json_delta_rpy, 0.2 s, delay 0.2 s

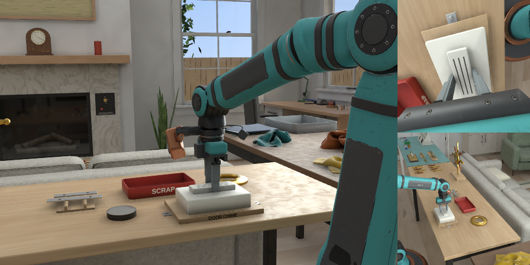R 482 49 69, 0 0 -100, -100 8 0, 39. Camera -488 480 374, 92 -37 -15, -38 -93 -2

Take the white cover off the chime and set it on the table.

{"arm": {"position": {"x": -0.5, "y": -3.9, "z": 20.7}, "grip": 0.27}}
